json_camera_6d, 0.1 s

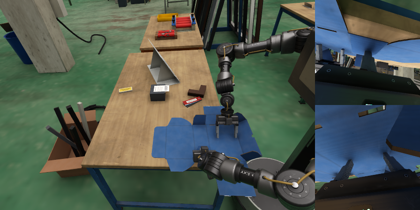R 398 177 1027, 4 98 18, 99 -2 -10, 89. L 237 243 950, 10 -4 99, -99 2 10, 0. Base. Camera 1633, -9 -75 -65
{"right": {"position": [0.398, 0.177, 1.027], "rotation": [0.096, -0.184, 0.978, 0.994, -0.025, -0.102], "gripper": 0.089}, "left": {"position": [0.237, 0.243, 0.950], "rotation": [0.028, 0.999, 0.036, -0.994, 0.025, 0.103], "gripper": 0.000}, "base": [0.000, 0.000, 0.000]}

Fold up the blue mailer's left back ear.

{"right": {"position": [0.400, 0.185, 1.033], "rotation": [0.096, -0.191, 0.977, 0.994, -0.026, -0.103], "gripper": 0.090}, "left": {"position": [0.237, 0.248, 0.957], "rotation": [0.030, 0.999, 0.036, -0.994, 0.026, 0.104], "gripper": 0.000}, "base": [0.000, 0.000, 0.000]}
